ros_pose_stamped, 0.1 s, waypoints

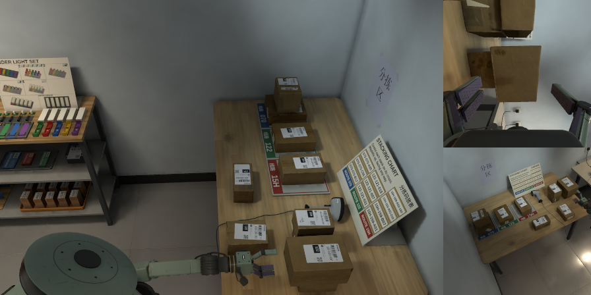R 706 -202 142, 66 -75 0, 0 0 100, 120. Base. Camera -2 -504 1438, 57 45 -69, 61 -79 -1
pose: {position: {x: 0.7056, y: -0.2023, z: 0.1424}, orientation: {x: 0.661, y: 0.249, z: 0.247, w: 0.663}}
gripper: {position: 0.1199}
base: {forward: 0.0000, left: 0.0000, turn_left: 0.000}

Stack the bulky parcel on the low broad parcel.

pose: {position: {x: 0.7272, y: -0.2287, z: 0.1440}, orientation: {x: 0.661, y: 0.250, z: 0.245, w: 0.663}}
base: {forward: -0.0001, left: 0.0001, turn_left: -0.001}
